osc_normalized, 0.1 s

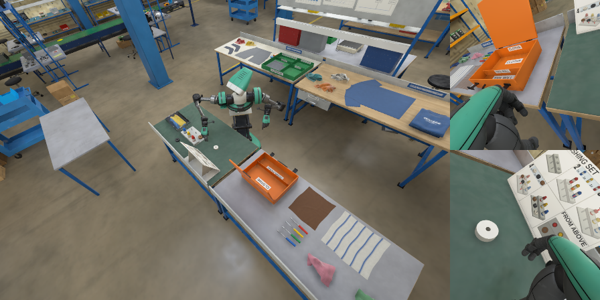R 418 -425 86, 0 0 -100, 99 -17 0, 74, tips 15 2 124, 24 92 126, 7 91 126, -10 40 66, -21 39 60. L 450 203 183, 6 -19 -98, -98 19 -9, 23, tips 15 -21 124, 15 -73 125, 6 -43 74, -10 -40 66, -21 -39 60. Base. Camera 1903 -119 1656, -63 -6 -78, 5 99 -12

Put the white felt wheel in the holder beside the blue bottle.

[0.048, 0.042, -0.003, 0.000, 0.000, 0.000, -0.56, 0.000, 0.000, 0.000, 0.000, 0.000, 0.000, 0.000, 0.000, 0.000, 0.000, 0.000, 0.000, 0.000, 0.000, 0.000, 0.000, 0.000, 0.000, 0.000, 0.000, 0.000, 0.53, 0.000, 0.000, 0.000, 0.000, 0.000, 0.000, 0.000, 0.000, 0.000, 0.000, 0.000, 0.000, 0.000, 0.000, 0.000, 0.000, 0.000, 0.000]
